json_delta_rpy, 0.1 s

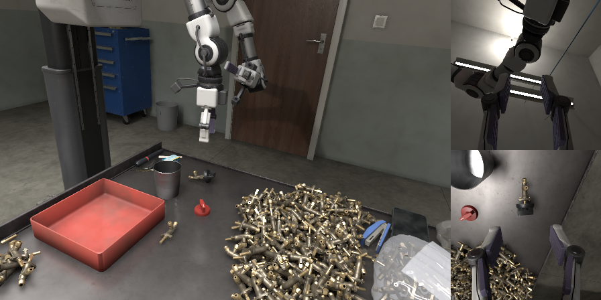R 596 -161 155, 0 0 -100, -27 96 0, 62. L 588 16 309, 0 -94 34, 97 -7 -21, 40. Camera 954 -837 459, -37 83 -42, 90 43 7

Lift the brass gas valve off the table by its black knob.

{"right": {"position": {"x": 0.0, "y": -0.1, "z": -6.5}}, "left": {"position": {"x": -0.3, "y": 0.1, "z": -6.9}}}
